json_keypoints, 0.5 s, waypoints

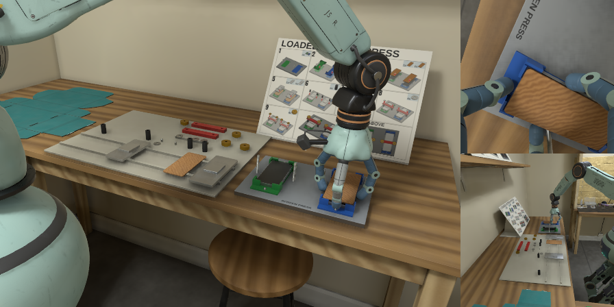R 403 -433 33, -1 0 -100, 100 0 -1, 67, tips 0 -37 146, 38 20 147, -38 21 147. Base. Camera -289 -496 424, 83 37 -42, 42 -91 3
{"arm": {"points": [404.5, -432.8, 152.7, 359.9, -433.2, 33.2, 446.7, -433.3, 32.3], "thumb": [0.0, -37.3, 145.8], "index": [38.1, 20.5, 146.7], "middle": [-38.5, 20.8, 146.7]}, "base": [0.0, 0.0, 0.000]}

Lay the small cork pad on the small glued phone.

{"arm": {"points": [404.5, -432.7, 166.5, 355.9, -433.2, 47.0, 450.6, -433.3, 46.0], "thumb": [0.0, -45.2, 146.8], "index": [38.9, 22.9, 146.6], "middle": [-39.2, 22.3, 146.7]}}
